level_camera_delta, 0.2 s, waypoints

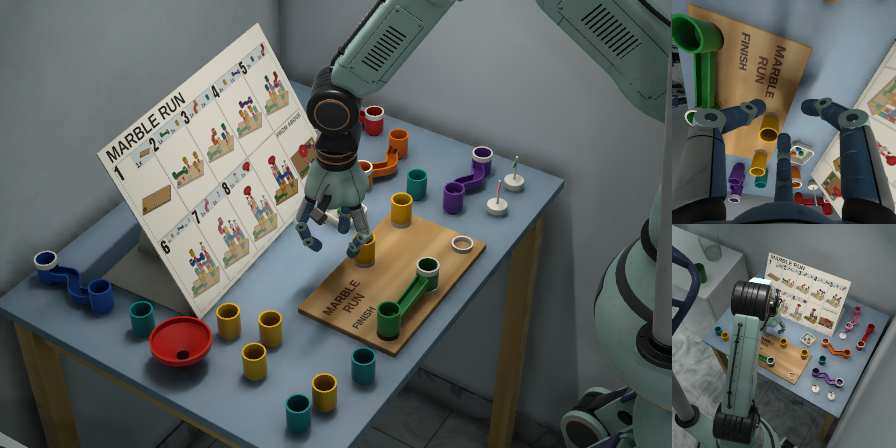R -7 1100 1260, 0 100 -1, -69 1 73, 47, tips 0 -32 146, 27 16 147, -27 16 146. Base. Camera 1202, -1 65 76, 100 1 0

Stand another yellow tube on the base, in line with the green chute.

R463495459500486500499t500500500i500500500m500500500
